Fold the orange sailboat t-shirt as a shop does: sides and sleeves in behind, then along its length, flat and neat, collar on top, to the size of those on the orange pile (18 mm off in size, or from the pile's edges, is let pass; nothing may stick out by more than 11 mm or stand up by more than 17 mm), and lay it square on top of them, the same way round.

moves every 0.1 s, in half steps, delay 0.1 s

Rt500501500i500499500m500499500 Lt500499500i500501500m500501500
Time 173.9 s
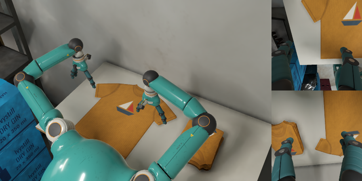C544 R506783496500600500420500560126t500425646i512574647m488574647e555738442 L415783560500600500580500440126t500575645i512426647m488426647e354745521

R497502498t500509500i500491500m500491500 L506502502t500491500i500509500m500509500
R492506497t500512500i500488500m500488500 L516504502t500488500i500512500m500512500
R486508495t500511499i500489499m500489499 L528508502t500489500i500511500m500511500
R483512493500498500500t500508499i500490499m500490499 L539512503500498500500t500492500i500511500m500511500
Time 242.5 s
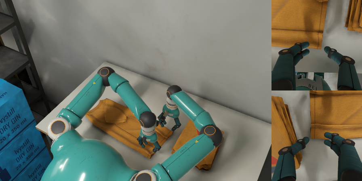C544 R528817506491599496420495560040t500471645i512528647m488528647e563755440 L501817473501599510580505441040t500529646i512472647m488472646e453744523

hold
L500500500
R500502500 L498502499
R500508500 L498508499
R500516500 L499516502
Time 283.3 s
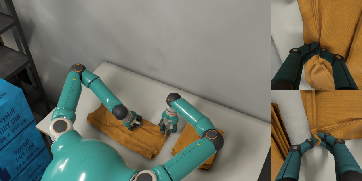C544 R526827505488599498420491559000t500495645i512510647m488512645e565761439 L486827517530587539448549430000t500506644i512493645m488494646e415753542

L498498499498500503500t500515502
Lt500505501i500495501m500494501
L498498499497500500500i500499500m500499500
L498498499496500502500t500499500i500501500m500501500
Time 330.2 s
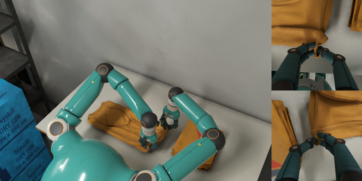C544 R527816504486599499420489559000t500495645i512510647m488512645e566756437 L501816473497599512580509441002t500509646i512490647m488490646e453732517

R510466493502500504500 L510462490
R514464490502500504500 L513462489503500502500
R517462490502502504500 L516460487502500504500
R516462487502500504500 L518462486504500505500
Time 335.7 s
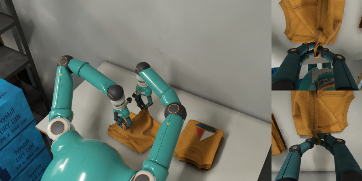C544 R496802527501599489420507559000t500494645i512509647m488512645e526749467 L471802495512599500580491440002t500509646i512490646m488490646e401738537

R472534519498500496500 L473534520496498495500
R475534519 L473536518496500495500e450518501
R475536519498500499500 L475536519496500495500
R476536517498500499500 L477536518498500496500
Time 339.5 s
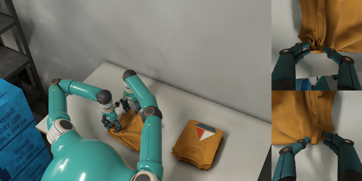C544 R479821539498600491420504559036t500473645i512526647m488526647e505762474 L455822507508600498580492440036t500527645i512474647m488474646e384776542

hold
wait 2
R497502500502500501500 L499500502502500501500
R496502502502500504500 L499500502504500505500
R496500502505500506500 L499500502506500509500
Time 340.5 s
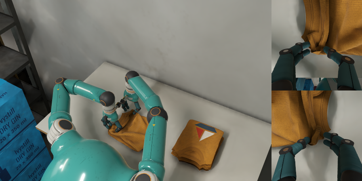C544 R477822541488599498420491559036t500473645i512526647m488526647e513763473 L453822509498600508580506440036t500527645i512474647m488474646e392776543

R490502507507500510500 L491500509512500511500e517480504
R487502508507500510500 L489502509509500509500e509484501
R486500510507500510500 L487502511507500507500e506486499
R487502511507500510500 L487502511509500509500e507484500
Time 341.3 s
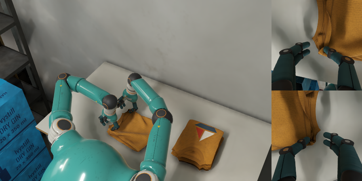C544 R471823545475596508422475557036t500473645i512526647m488526647e516765472 L448823514486597520578523442036t500527645i512474647m488474646e394768544

R487500511504500505500 L486502510e491486496
R489502509504500505500 L489500509502500504500e491492499
R490502507 L490500507502500504500
R494498505502502504500 L494500505
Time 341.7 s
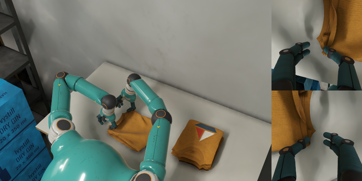C544 R469823547472595510423471557036t500473645i512526647m488526647e516766473 L445823515483596521577526442036t500527645i512474647m488474646e392767543

R495500504 L495502504502500501500
R499500502502500501500
hold
hold
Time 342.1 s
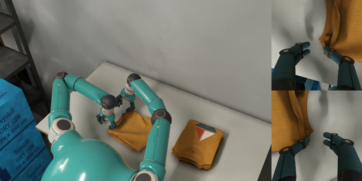C544 R468823547470595511424469557036t500473645i512526647m488526647e516766473 L445823516482596522577528443036t500527645i512474647m488474646e391766543

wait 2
R502498501i500499500m500499500 L500496500
R503496502499500502500t500507499i500495499m500495499 L502492501498500499500t500493498i500505499m500505499
R505492503496498502500t500503500i500497500m500497500 L506490502500500497500t500497500i500503500m500503500
R507490505495498504500t500507498i500494498m500494498 L509488501501500496500t500493499i500506499m500505499
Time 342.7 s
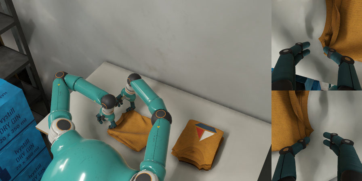C544 R469822548470595511424469557031t500476645i512524646m488524646e515766473 L445822516483596522577527443031t500524644i512476646m488476646e391766543

R508486506495498504500t500499500i500500501m500500501 L512488501499500494500t500485495i500512496m500512497
R511488505495498504500t500499501i500501501m500501501 L513488502497500493500t500498500i500502500m500502500
R511488505495498504500i500502501m500502501 L515490503499500494500t500506502i500496501m500497501
R509490504495498504500 L517494504499502494500m500494502
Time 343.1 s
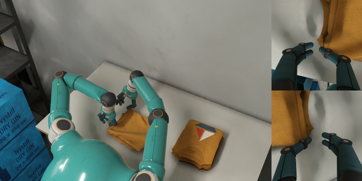C544 R471820549467594506424469557029t500477645i512523647m488523647e511766474 L447819517487597521578523442017t500516643i512483645m488482645e391765543

R510494503496498502500 L520498502499502494500i500496501
R510496503498498503500 L523502502500500493500
R511496505 L528506502500500493500
R511496505497500500500 L529510504500500493500
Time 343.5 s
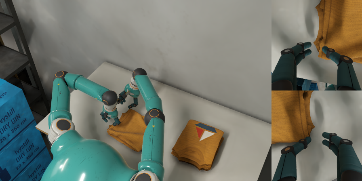C544 R473818549464593504424469557030t500476646i512523647m488523647e507766474 L452819517492597521579519442029t500524645i512478646m488478646e393766543

R510498503497498500500 L529512504500502493500
R509498501 L527514504500502493500
R509500501499500502500 L519514504499500494500
R507500500497500500500 L511514505501500496500
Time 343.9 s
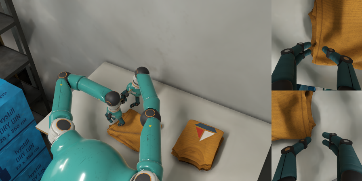C544 R475817550464593502423469556030t500476646i512523647m488523647e503766474 L459822518497598521579515441029t500524645i512477646m488478646e396768544

R505500496497500500500 L501518508
R502500497 L495518511502500497500
R504500498499500502500 L492514511
L490508510503502500500
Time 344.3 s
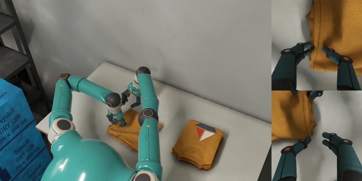C544 R476817549463593501424469557030t500476646i512523647m488523647e501767474 L459826520499598522580514441029t500524645i512477646m488478646e393770544

L486502512
R500500500 L482500514502500501500
Re479500502 L480500515502500501500
R501500498498500499500 L478500517502500501500
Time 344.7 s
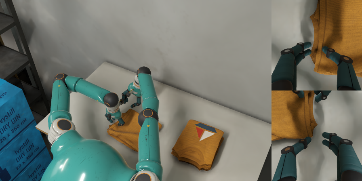C544 R476817549462593500424469557030t500476646i512523647m488523647e501767474 L456826522499597523579515441029t500524645i512477646m488478646e390769543

L478500517502500501500
L482500514503500502500
R500502500500500497500e508498499 L486500512
Re510500497 L490500507
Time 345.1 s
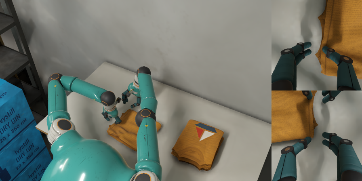C544 R476818549463593500424470557030t500476646i512523647m488523647e499766475 L451826526498597525579517441029t500524645i512477646m488478646e384768542

R498500499500500497500 L490494503e488490496
R497500498500500497500 L493488500498500499500e489480495
R495500497499500494500e510498497 L492480494496500499500e489482495
R495502494499502494500 L491478491496498499500
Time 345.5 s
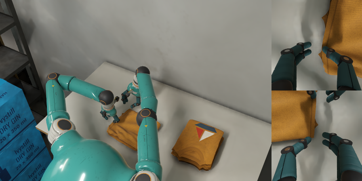C544 R476817549465594500423472557030t500476646i512523647m488523647e499766474 L450825527498597524579516441029t500524645i512477646m488478646e382766541

R495504494499502494500 L491482489496498499500
R495500494500500493500 L491484489496500499500
R493502493499500492500 L492492487493500500500
R493502493499500492500 L496496485493500500500
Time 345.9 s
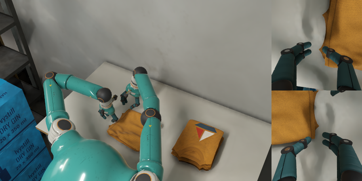C544 R475818548470595499422476558030t500476646i512523647m488523647e504766474 L448821524498598521580514441029t500524645i512477646m488478646e379763540

R493504493499500492500 L498498482494500498500
R493504493500502490500 L501498478494500498500
R491504491498502489500 L502498477493500500500
R493504493497500490500 L503498475
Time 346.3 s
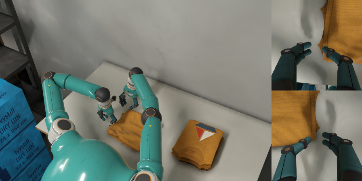C544 R473819546476597499421482559030t500476646i512523647m488523647e505765474 L447820520499599516580510441029t500524645i512477646m488478646e378763540

R493504493499500492500 L505500476496498499500
R493504493499500494500 L506500477494498498500
R496504495499500494500 L504500481496500499500
R495504497 L502500487
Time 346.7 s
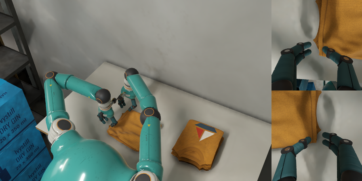C544 R472820544483598497420487559030t500476646i512523647m488523647e503764474 L448820515499599512580508441029t500524645i512477646m488478646e381763540

hold
L501500498
hold
hold
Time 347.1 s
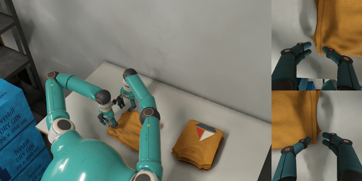C544 R471820544484599497420489559030t500476646i512523647m488523647e503764474 L448820513499599512580507441029t500524645i512477646m488478646e382763541

R500502500 L499504502498500499500
R502506501 L499508502
R500510503498502499500 L499510502
R499512502 L500512500
R499512502 L499514502498500499500
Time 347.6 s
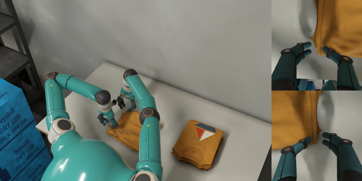C544 R471822544484599496421490560030t500476646i512523647m488523647e501766474 L448822513500599511580507441029t500524645i512477646m488478646e381764541

R500512503 L499514502
R500514503 L497514500
R499512502 L497512500
R499510502 L499510502498500499500
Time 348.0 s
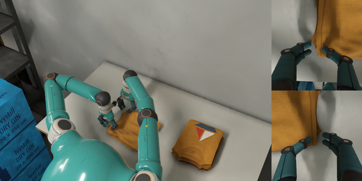C544 R471824544485599496421490560030t500476646i512523647m488523647e500767475 L448824514500599510580506441029t500524645i512477646m488478646e380765540

R500506503 L499508502
R500504500 L500506500
hold
hold
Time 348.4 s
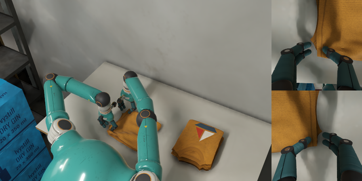C544 R471826545485599496421490560030t500476646i512523647m488523647e499768475 L448826514501600509580505441029t500524645i512477646m488478646e379766540

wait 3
R500502500
hold
R500502500 L500502500
R500502500
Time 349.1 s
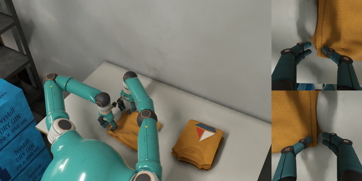C544 R471826545485599496421490560030t500476646i512523647m488523647e500768475 L448826514501600509580505441029t500524645i512477646m488478646e379766540

R500504500 L500502500
L499502502
R499504502t500499500 L499504502
Lt500501500
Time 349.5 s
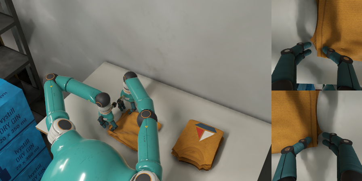C544 R471827545485599497421490560030t500476646i512523647m488523647e499768475 L448827514501600509580505441029t500524645i512477646m488478646e379766540

hold
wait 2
L501500498
R501502498 L503502500
R505502496498500499500 L504502498500500497500
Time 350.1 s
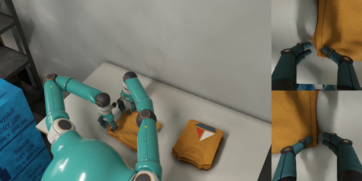C544 R471827545485599496420490560030t500476646i512523647m488523647e499768475 L448827514501600509580505441030t500524645i512477646m488478646e379767540

R508502496497500498500 L506502495
R506502495498500496500 L509502494500500497500t500500501
R509504494498500496500 L510502493
R512504494498500496500 L510502493497500498500
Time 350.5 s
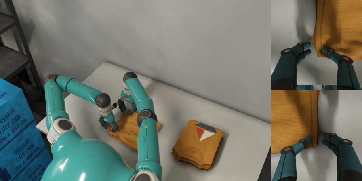C544 R472827544487599495420493560030t500476645i512523647m488523647e500768475 L449827513503600509580503441029t500523645i512477646m488478646e380767541

R512502494497500498500 L512502494498500496500
R510502493497498498500t500499500 L512504494498500496500
R511504491496498495500 L511502491498500496500t500502500
R513504492496500495500 L511502491498500496500
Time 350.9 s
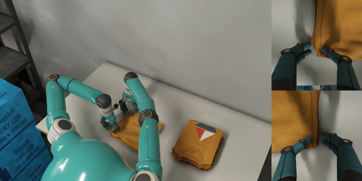C544 R475827542490599492420497559029t500477645i512523647m488523647e502768475 L452827511506600507581500441028t500523646i512477646m488478646e382768541

R512502494498500496500 L513502492498502496500t500503500
R510502493498500496500t500498501 L512502494497502498500
R510502493496500495500 L512502494495500497500
R512504494495500494500t500497501 L510502493496500495500t500502501
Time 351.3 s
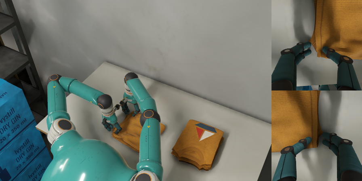C544 R477828540493599490420500560029t500477645i512523647m488523647e503768474 L454828509508600505580497440029t500524645i512477646m488478646e383769542

R510504493495500494500 L510502493496500495500
R510502493496500492500 L510502493496500495500
R512502494496500492500 L512502494496500495500
R509502494495500494500 L513502492495500494500
